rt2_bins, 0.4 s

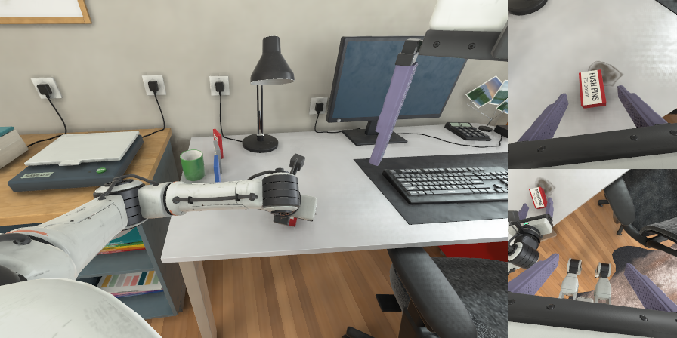R 440 16 347, 0 0 -100, 0 -100 0, 128. L 555 261 46, 60 22 -77, 35 -94 0, 97. Camera 139 55 494, 65 51 -56, 62 -78 0

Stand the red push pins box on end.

0 128 128 128 128 128 128 0 136 131 112 128 128 128 108
